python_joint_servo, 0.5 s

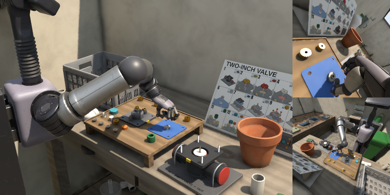R joints 124 26 49 102 87 85 -50, 514 -130 99, 0 0 -100, 46 -89 0, 19, tips 13 16 90, 14 60 91, 5 37 62, -8 34 55. Torso joints 775. Base. Camera -179 -1133 768, 47 78 -42, 85 -53 -4
arm.servo_j([2.168, 0.447, 0.849, 1.787, 1.515, 1.477, -0.867])
arm.gripper.move(0.019)
arm.move_thumb(0.013, 0.016, 0.090)
arm.move_index(0.014, 0.060, 0.091)
arm.move_middle(0.005, 0.037, 0.062)
arm.move_ring(-0.008, 0.034, 0.055)
torso.move(0.775)
base.move(0.000, 0.000, 0.000)

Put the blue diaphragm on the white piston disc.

arm.servo_j([2.140, 0.440, 0.834, 1.792, 1.493, 1.457, -0.838])
arm.move_thumb(0.013, 0.018, 0.090)
arm.move_index(0.014, 0.061, 0.091)
